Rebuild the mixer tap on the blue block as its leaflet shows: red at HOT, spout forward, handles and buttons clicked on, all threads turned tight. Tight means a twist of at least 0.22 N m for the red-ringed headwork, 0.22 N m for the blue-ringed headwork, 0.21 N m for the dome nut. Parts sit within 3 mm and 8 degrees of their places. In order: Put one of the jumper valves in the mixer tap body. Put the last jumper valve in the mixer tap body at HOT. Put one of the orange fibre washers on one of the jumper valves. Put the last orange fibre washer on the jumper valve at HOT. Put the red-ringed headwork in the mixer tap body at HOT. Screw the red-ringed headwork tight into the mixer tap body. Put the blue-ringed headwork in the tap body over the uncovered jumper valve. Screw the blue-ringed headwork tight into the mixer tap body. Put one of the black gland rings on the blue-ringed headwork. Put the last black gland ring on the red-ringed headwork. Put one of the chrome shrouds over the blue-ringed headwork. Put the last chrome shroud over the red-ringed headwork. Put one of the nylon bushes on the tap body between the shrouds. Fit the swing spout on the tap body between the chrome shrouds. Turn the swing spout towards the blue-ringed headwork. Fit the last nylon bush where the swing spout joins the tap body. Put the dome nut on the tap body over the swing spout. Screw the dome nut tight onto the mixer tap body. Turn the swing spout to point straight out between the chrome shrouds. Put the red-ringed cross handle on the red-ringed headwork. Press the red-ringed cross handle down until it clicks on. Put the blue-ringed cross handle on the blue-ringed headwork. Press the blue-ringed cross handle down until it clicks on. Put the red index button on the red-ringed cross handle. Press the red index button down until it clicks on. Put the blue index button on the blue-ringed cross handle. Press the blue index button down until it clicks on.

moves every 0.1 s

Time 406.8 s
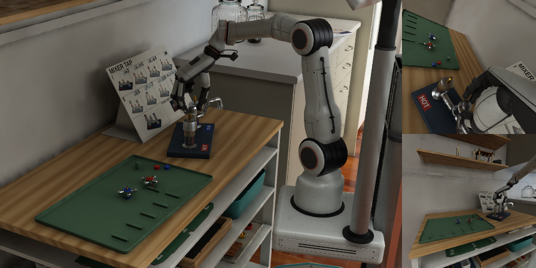C523 R491678725500600502409501458032t521540677i534594678m508593678r486557593l470555584e582597659

R500500499498458499500
R500500499498459499500
R500501499498461499500
R500501499498465498500
R500500499498470498500
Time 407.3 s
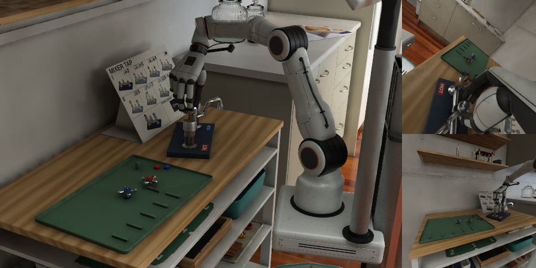C523 R491678725500600501460501408032t521540677i534594678m508593678r486557593l470555584e567606676

R500500499498481498500
hold
hold
hold
Rt500502500i500496499m501497499
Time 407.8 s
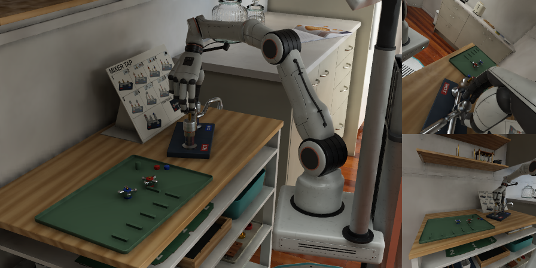C523 R491678725501600500470500405032t521540677i534593678m508593678r486557593l470555584e563610680

Rt500505500i500493499m501494499
hold
R501499499501501500500t500499500i500496500m500495500
R500499499501503500500i499501500m500496500
R500499499500507500500m500496500
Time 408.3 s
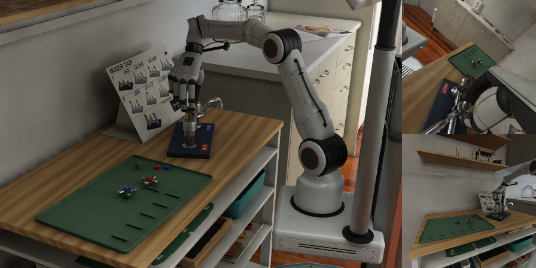C523 R491678725501600501467501406025t521540677i534588678m509585678r486557593l470555584e563609679

R501500499500516501500t501506499i499498500m499500500
R502499500500526501500t501512498i500495499m499498499r500500497l500501497
R502498500500534501500t502517496i499492498m499495497r500500496l501501496
R501498499501537501500t503517495i499492497m500493496r500500496
R501498498501540501500t503517496i499491498m500492497r500500496l501501496
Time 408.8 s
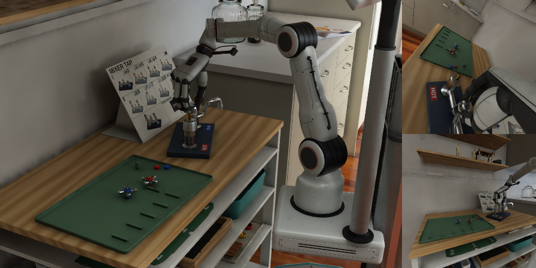C523 R491679725502600500422501438021t520543676i534587678m509585677r486557589l470556580e573602670

R501498498501541501500r500500496
R502498498502542501500r500501496l500501497
R502498498502540501500r500501496l500501497
R502498498502538501500
R501498498502535501500i498492497r500501496l500501497
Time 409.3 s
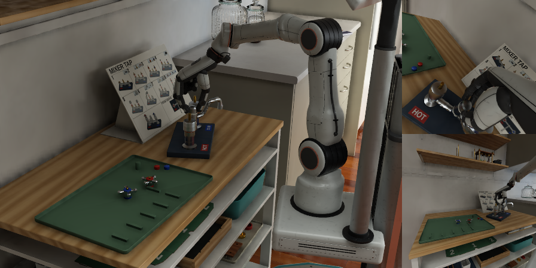C523 R491678726501600499400501508021t520543677i534587678m509585678r486558584l469558575e587595652

R501499498502531501500
R501499498502527501500t504517495r499501497l500501497
R501498498501525500500
R500498498501524500500r499502498
R500498498501522500500
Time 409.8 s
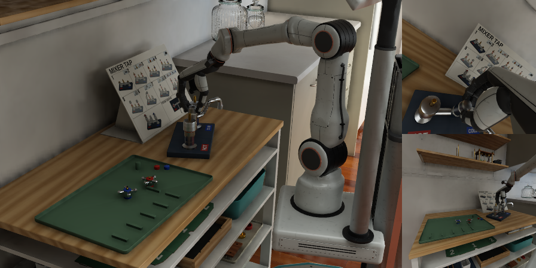C523 R491678726500600499416500554021t520544677i534587678m509585678r485560580l469559572e594594642

R500498498501522500500
R500499498501522499500
R500498498501522499500
R500498498501523499500
R500499498501526499500
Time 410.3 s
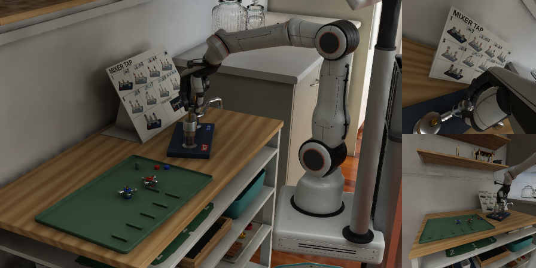C523 R492678725499600499446500584021t520544676i534587678m509585678r485560579l469559572e596594640

R500499499501529499500
R500498499501533500500
R500498499501537499500
R500498499500539499500
R500498499500539499500
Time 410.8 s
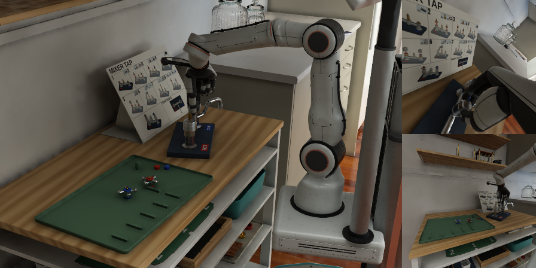C523 R492678725498600500510500599021t521544676i534588678m509585678r485560579l469559572e587594645

R500498499500535499500
R499498500500522498500
hold
R500498500500501499500
R500498500500500500500
hold
Rt503513497i499492498m500494498
Rt501505499i499497499m500498499
Rt500499500i500501500m500501500
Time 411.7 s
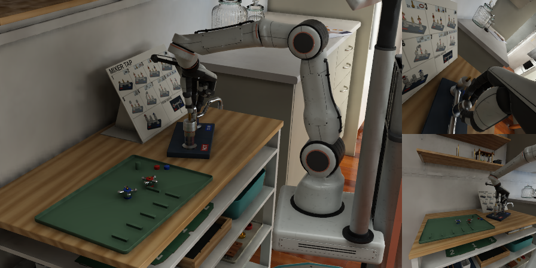C523 R492678725499600501536500593022t521543677i534588678m509585678r485560579l469559572e577596649

R500498500500498500500t500499500i500501500m500501500
R501498500500495500500t500499500i500502500m500502500
R501499500500484500500t500498500i500502500m500502500
R501499501500471500500t500496500i500504500m500504500
R501499501500464500500i500503500
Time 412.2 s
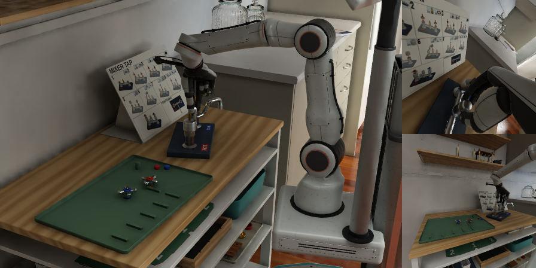C523 R491678725500600500513500599029t520540677i534591678m509589678r485560579l469559572e584595647

R501499500500461501500t501500500m500504500r500497504l500499502
R501499499500462501500r501497509l500497508
R501499500500465501500r501497509l500498505
R500499500500469502500r501499504l501498508
R501499500500473502500r500500503l502499506
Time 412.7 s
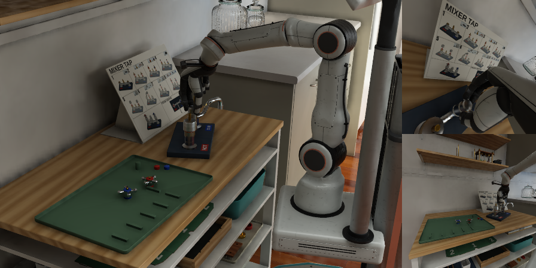C523 R491678725501600500448500585032t521540677i534593678m509593678r486557588l469557579e595594641

R501498500500476501500r500500503
R500499501500477501500
R500499501499478501500r499500503l500500501
R501500500499478501500
R500500499499478501500r500500502
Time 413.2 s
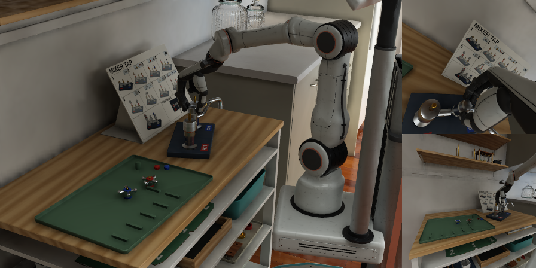C523 R491678725501600500417501555032t521540677i534593678m509593678r486557593l470556584e595594641

R500500500499477501500
R500499500499475501500
R500499500499473501500
R499500500499469501500
R499500499499467500500
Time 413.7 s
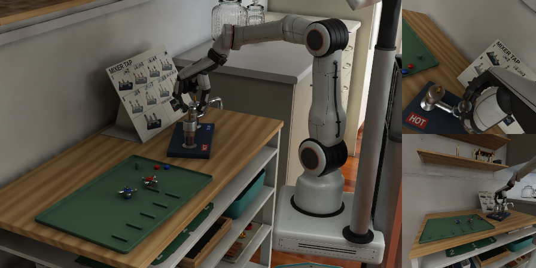C523 R491678725500600501400500509032t521540677i534593678m509593678r486557593l470556584e589594648

R500500499499463500500
R500500499498461500500
R500501500498459500500
R500500499498457500500
R500500499498459499500
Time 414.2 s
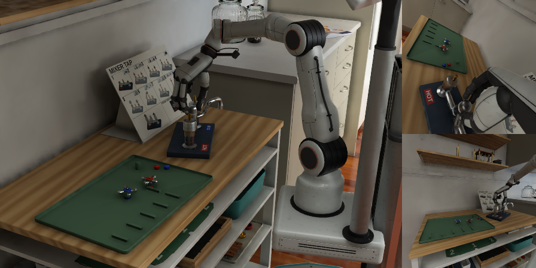C523 R491678725500600502421501439032t521540677i534593678m509593678r486557593l470556584e576600667

R500500499498461499500
R499500499498464498500
R499500498499468498500
R500500498499480499500
R500500499499493499500
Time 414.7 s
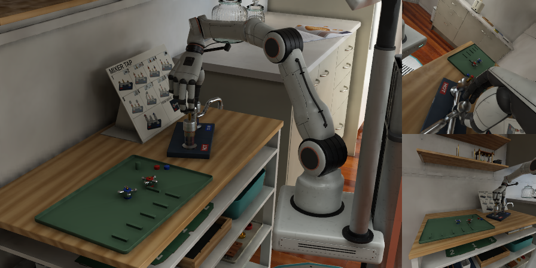C523 R491678725500600501469501405032t521539677i534593678m509593678r486557593l470556584e564608679

hold
R501500499
R501499498499500499500t500503500i500498500m500498500
R501499499t500506500i500494500m500494500
Rt500501500
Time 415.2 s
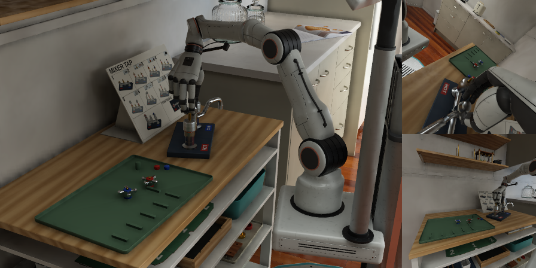C523 R491678725501600500470501405029t521540677i534591678m509590678r486557593l470556584e563609680

Ri500494500m500494500
R501499498500501500500i500494500m500494500
R501499499500503500500i500499500m500494500
R501499500501505500500t501503499i500498499m500499499
R501500500501514500500t502514497i499493498m500495497r499501499l500500499
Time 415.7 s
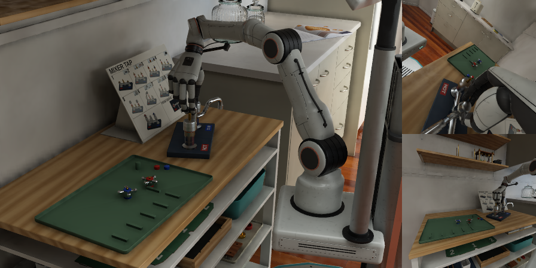C523 R491678725501600500466501406024t520540677i534586678m509584679r486557593l470556584e563609679

R502499500500525500500t503527492i498486495m499489494r500500496l501500496
R502499500500533501500t505538487i496481493m499483492r500500496
R502499500501537501500r500500496l501501496
R502498499501540501500m499483492r500500496l501501496
R502498499502542501500r500500496
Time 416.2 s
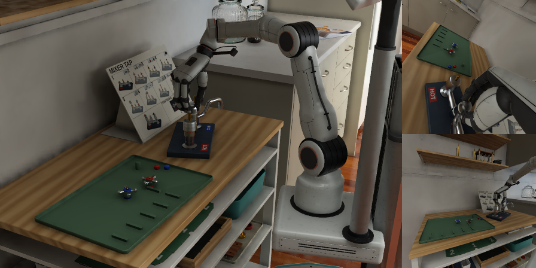C523 R491679725502600499419501442020t519543676i534585678m509583678r486557588l470557579e575600668

R503498499502542501500r500501496l500501497
R503499499502540501500r500501496l500501497
R503499499502538501500
R503499499502535501500t507536487i497481493r499501497l500501497
R503499499502531500500
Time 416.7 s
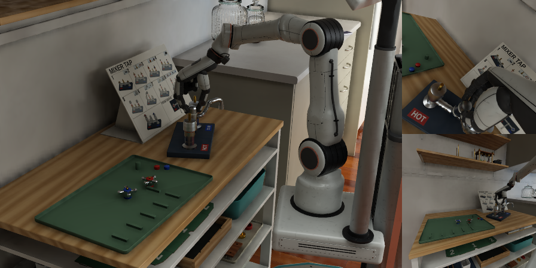C523 R491678726501600499401501511020t519543676i534585678m509584678r486558582l470558575e588594649

R503499498501529500500t507535487r499502498l500501498
R502499498501526500500
R502499498501524499500
R502499498501523499500r500502499
R502499498501522499500
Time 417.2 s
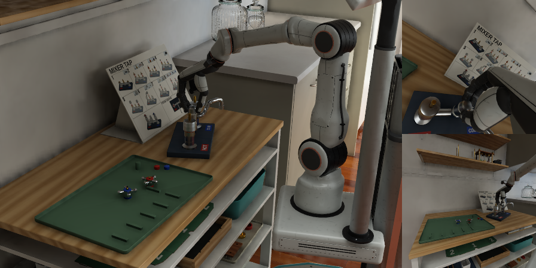C523 R491678726500600499418500557019t520544676i535585678m509584678r486560580l469559573e595594641

R502499498501522499500
R502499498501522499500
R501499498501523499500
R501499498500525499500
R501499498500529499500
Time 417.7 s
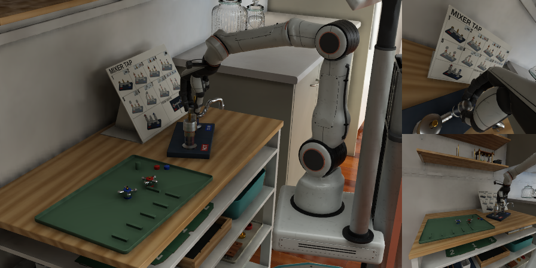C523 R491678725499600500449500586019t520544676i535585678m509584678r486561580l469559573e596594640

R501499498500532499500
R501499498500536498500
R501499498500539498500
R501499498500539499500
R501499498500537499500
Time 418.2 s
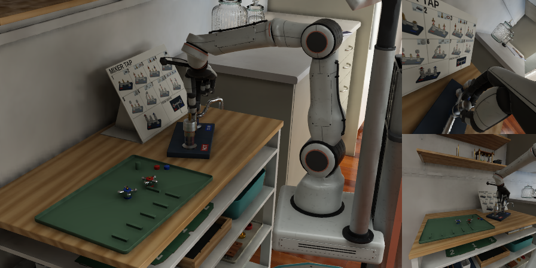C523 R492678725498600501513500599019t521543676i535585678m509584678r486561580l469559573e585594646

R501499499500526498500
R500499499499511498500
hold
hold
Rt504523493i497486496m499488495
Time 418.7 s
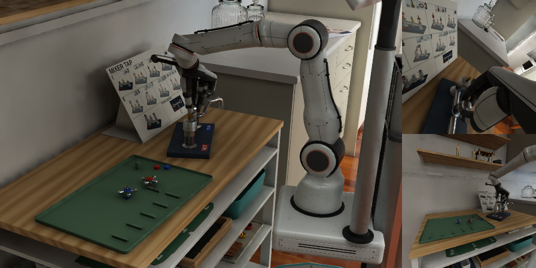C523 R492678725500600501536499593019t521543676i535585678m509583678r486561580l469559573e577596649

Rt501505499i499497499m500497499
Rt500499500i500501500m500501500
R501499500500499500500t500499500i500501500m500501500
R501499500500498500500t500499500i500501500m500502500
R501499500500495500500t500498500i500502500m500502500
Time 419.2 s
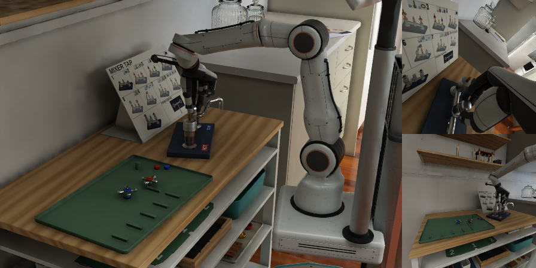C523 R492678725500600501534499594025t521541677i535588679m509586678r486561580l469559573e578596649

R501499500500483501500t500495499i499507499m500508499r500499502l500499502
R501499500500469501500t500496500r500498506l500498505
R501499500500462500500t501499500i499504500m500505500r500498505l500498504
R500499500500460501500t501502500i499500500r500498509l501498507
R500499500499462501500l501499506
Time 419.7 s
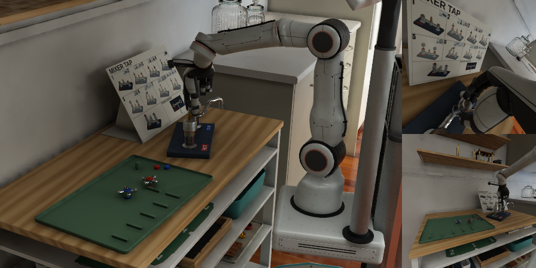C523 R491679725501600500473501596034t521538676i534594678m509593678r486557589l469556580e591594643

R501498500500465501500t500502500i500499500r500499506l501499506
R501498500500470502500r500500503
R501498500500473502500r500500502
R500499501500475502500
R500499501500477502500
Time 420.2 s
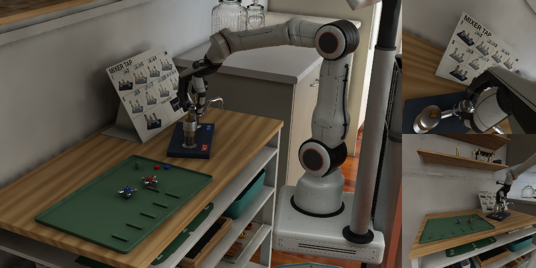C523 R491678725501600500428501570032t521540676i534593678m509593678r486557593l470555584e596594640

R500499501500478501500
R500499500500478501500
R500499500499477501500
R500499500499476501500
R500499500499474501500
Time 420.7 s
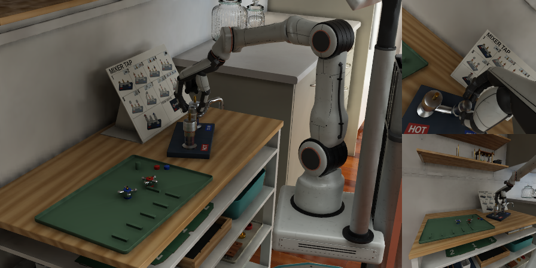C523 R492678725501600501405501532032t521540676i534593678m509593678r486557593l470555584e593594643

R500500500499472501500
R500500500499470501500
R499500500499466500500
R499499500499462500500
R500500500498459500500
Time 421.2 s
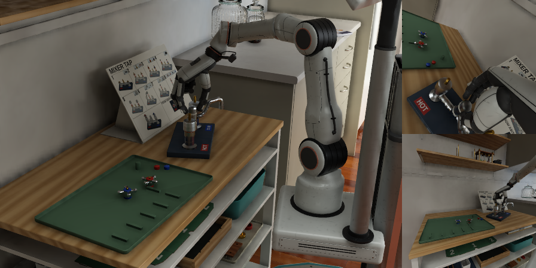C523 R491678725500600502405501469032t521540676i534593678m509593678r486557593l470555584e584596656

R500500499498459499500
R500500499498460499500
R500500499498462499500
R500501499498466499500
R500500499499478499500
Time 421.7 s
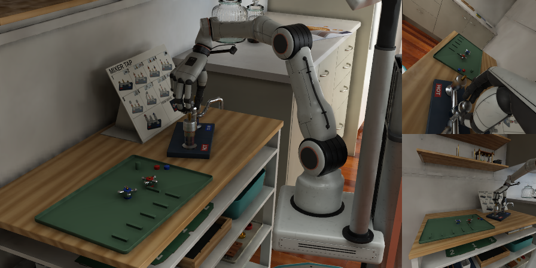C523 R491679725500600501446501416032t521540676i534593678m509593678r486557593l470555584e570604674

R500500499499491499500
hold
hold
Rt500499500i500497500m500498500
Ri500494500m500495500
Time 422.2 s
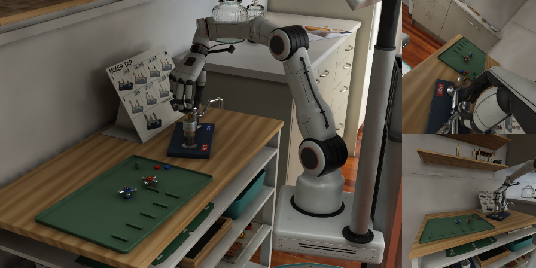C523 R491679725501600500450501414032t521539676i534592678m509592678r486557593l470555584e568606676

Ri500494500m500495500
Ri500494500m500494500
Ri500494500m500494500
Ri500494500m500494500
Rt500504500i499497499m500498499
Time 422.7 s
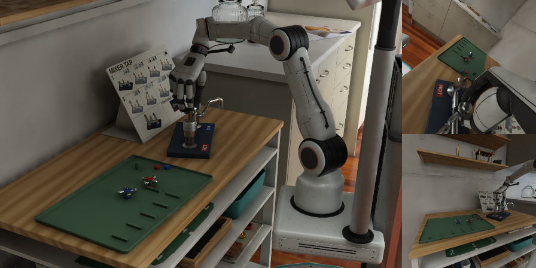C523 R491679724501600500449500414025t521538677i534584679m509585679r486557593l470555584e568606676

Rt502518496i498492497m499493496r500500498l501500498
Rt503531491i497486494m499487493r500500496l501501496
Rt504535488i497482493m499484492r500500496
R501499500500501500500r500500496l501501496
R501498500500512500500t503535488i496481493m499482492r500500496l501501497
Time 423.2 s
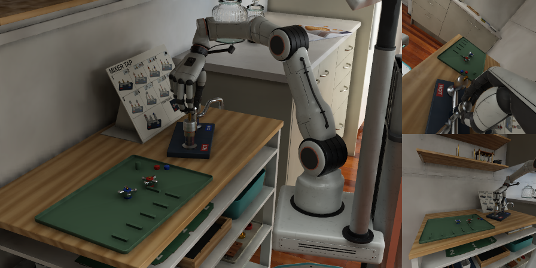C523 R491679725501600500447501415021t521542676i534583678m509585678r486557588l470557579e568606676

R501498501500525500500r500501496l500501497
R501498501501533500500r500501496l500501497
R501498501501537500500
R501498501501537501500r499501496l500501497
R501498501502534501500
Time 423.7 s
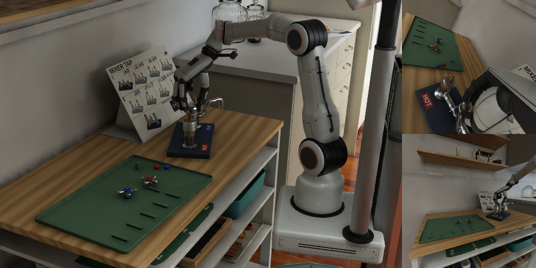C523 R491679725502600498407501463021t521542676i534584678m509585678r486558582l470558575e579598663

R502498501502523501500r499501497l500501497
hold
Rr500502498
hold
R501498501501501500500
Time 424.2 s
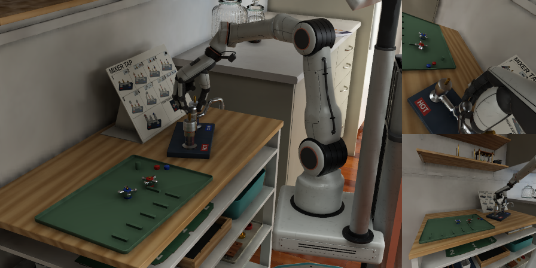C523 R491679725501600499403500477021t520542676i534584678m509585678r486560580l469559572e583596657

R501498501501507500500
R501498501501516500500
R502498501501520500500
R502498501501520500500
R502498501501514500500
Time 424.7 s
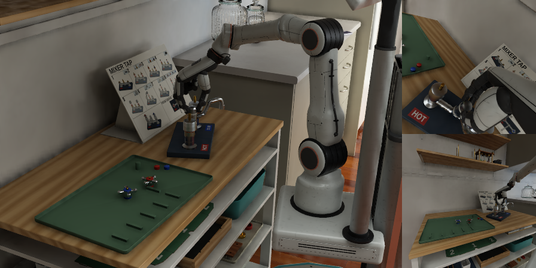C523 R491679725500600499400500506021t520542676i534584678m509585678r486560580l469559572e587595651

hold
hold
R502498501501509499500
R502498501501518499500
R502498501501521500500
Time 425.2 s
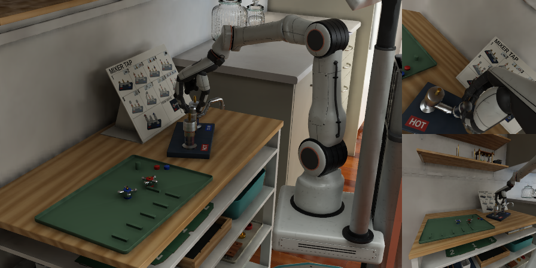C523 R491679725500600499403500525021t520542676i534584678m509585678r486560580l469559572e590594647

R502498501501519500500
R502498501501511500500
hold
Rt506534488r500501499
hold
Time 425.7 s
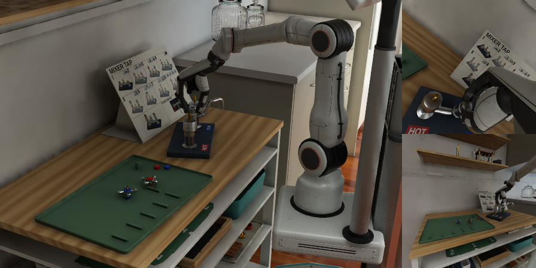C523 R491678725500600500407500538021t520542676i534584678m509585678r486561579l469559572e593594643

R502498501500501499500
R502498501500507499500
R502498500501512500500
R502498500501514500500
R502498501500514499500
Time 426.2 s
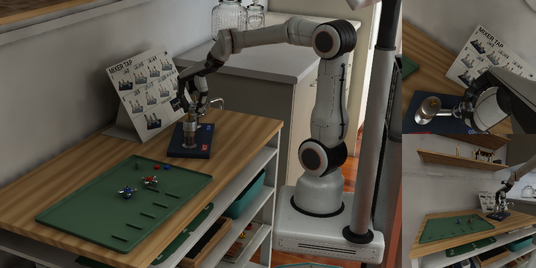C523 R491678725499600500415500553021t520542676i534584678m509585678r486561579l469559572e594594641

R502498501500514499500
R503498501501513500500
R503498500501508500500
hold
hold
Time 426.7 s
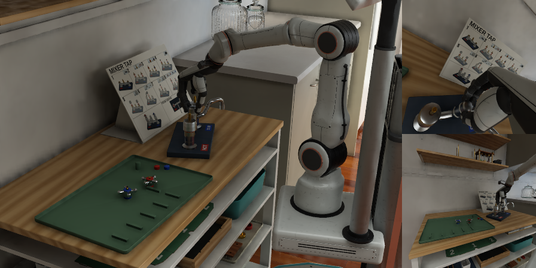C523 R491678725499600500424499564020t519543676i534583678m509585678r486561579l469559572e596594640

R503498501500506499500
R503498501500511499500t508534488m499480491
R503498500500513499500
R503498500500514499500
R503498500500515499500
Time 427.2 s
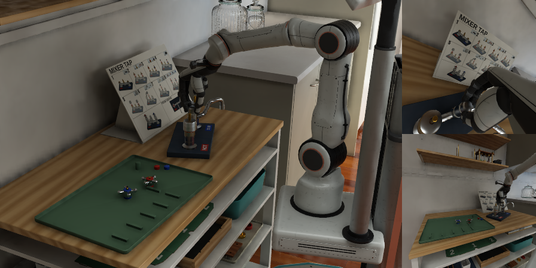C523 R491678725499600500438499578020t518543676i534583678m510586679r486561579l469559572e596594640

R504498500500515499500t510534488m498479490
R503498501500510499500
hold
hold
R503498500500509499500
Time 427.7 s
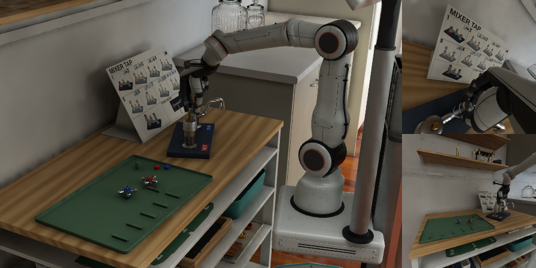C523 R491678725499600500448500585019t518543676i534583678m509585678r486561579l469559572e596594640

R503498500500517499500t511534488
R504498500500521499500
R504498500500521499500
R503498500500514499500
R504498500500506499500t513533488i496481493
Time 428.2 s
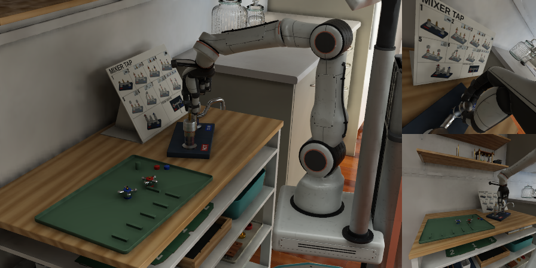C523 R491678725498600501474499597019t517543676i534583678m509585679r486561579l469559572e593594642

hold
hold
R503498500
hold
Rt507521494i496488496m499488495
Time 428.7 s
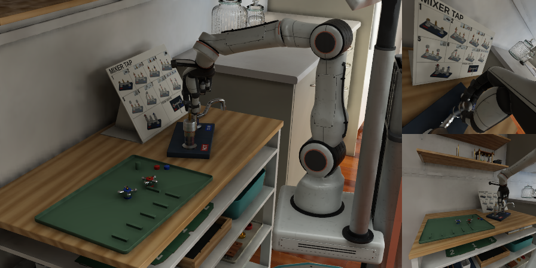C523 R491678725499600501475499597019t519543676i536583678m509585679r486561579l469559572e593594642

Rt501504499i499498499m500498499
Rt500499500i500501500m500501500
Rt500498500i500501500m500502500
Rt500498500i500501500m500502500
Rt500498500i500501500m500503500
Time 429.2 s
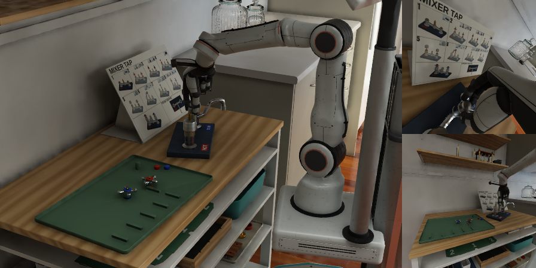C523 R491678725499600500476499597025t519541676i536587679m509587679r486561579l469559572e593594642

R501496500t501494500i499509499m500508500r500498503l501498503
R501488500t501492500i498513498m500510499r500498505l500498505
R502476501t502495500i498511498r500496507l501496506
R506465504500498500500t501500501i499504500r500498508l501498507
R515462509500496500500i499499501
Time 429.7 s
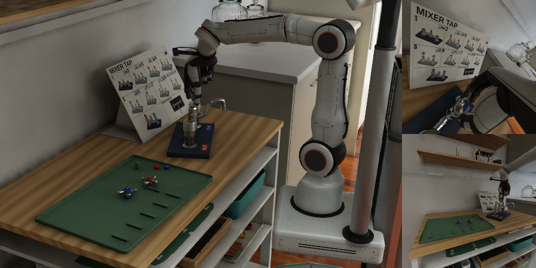C523 R493666727499600501474499597042t521534677i534599678m509598678r486557588l470555580e594594641

R527467517499494500500r500501505l500501504
R537477524499493499500r500500503l500500503
R542486528500493500500r500500503
R541498527501494500500l501500502
R535511522501494500500
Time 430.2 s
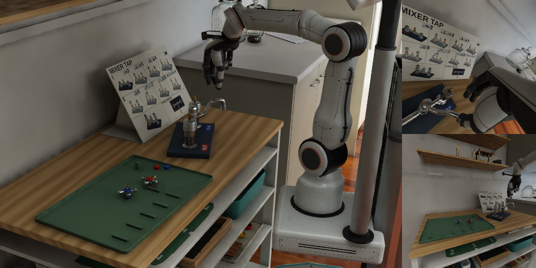C523 R513659741499600500462500593040t521536677i533597678m509598678r486557593l470555584e600594636

R526519515500495499500
R514522508
R504519503501499500500
R501511500
hold
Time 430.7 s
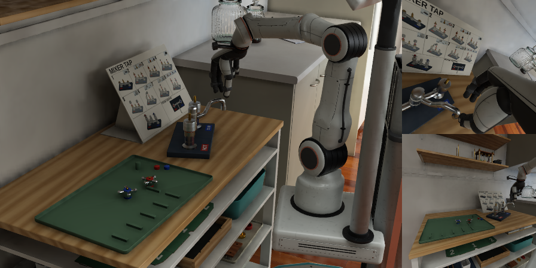C523 R518667744500600500458500591040t521536677i533597678m509598678r486557593l470555585e600594634

hold
hold
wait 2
R499500500
hold
hold
